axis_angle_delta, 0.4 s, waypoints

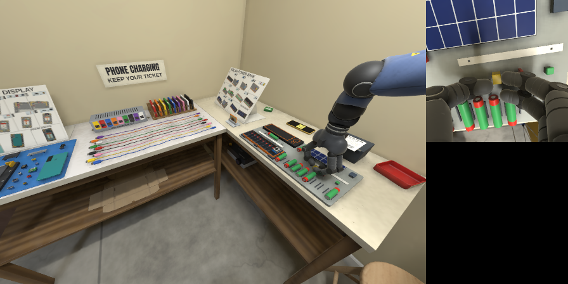R 686 -203 25, -1 -1 -100, -76 -64 2, 10, tips 0 -17 158, 15 15 160, -15 16 160. Camera 136 28 475, 74 31 -60, 38 -92 -1

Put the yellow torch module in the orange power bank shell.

position: 0.0 0.0 0.0; gripper: 0.0; thumb: 0.0 0.5 0.0; index: 0.0 -0.5 0.0; middle: 0.0 -0.5 0.0
